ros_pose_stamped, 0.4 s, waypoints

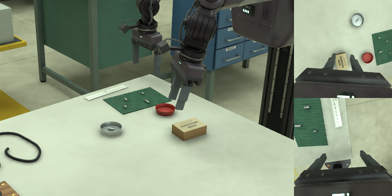R 489 -150 56, 0 0 -100, 0 -100 0, 110. L 651 204 109, 19 -14 -97, -35 -93 6, 46. Camera 1421 1093 670, -54 -72 -43, -80 59 2
right_pose: {position: {x: 0.4892, y: -0.1504, z: 0.0556}, orientation: {x: 1.000, y: 0.000, z: -0.001, w: 0.001}}
right_gripper: {position: 0.1100}
left_pose: {position: {x: 0.6506, y: 0.2037, z: 0.1093}, orientation: {x: 0.978, y: -0.173, z: 0.108, w: 0.052}}
left_gripper: {position: 0.0458}

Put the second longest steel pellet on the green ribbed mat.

right_pose: {position: {x: 0.4892, y: -0.1499, z: 0.0560}, orientation: {x: 1.000, y: 0.000, z: -0.001, w: 0.001}}
left_pose: {position: {x: 0.7078, y: 0.1577, z: 0.0931}, orientation: {x: 0.935, y: -0.287, z: 0.189, w: 0.091}}
left_gripper: {position: 0.0150}
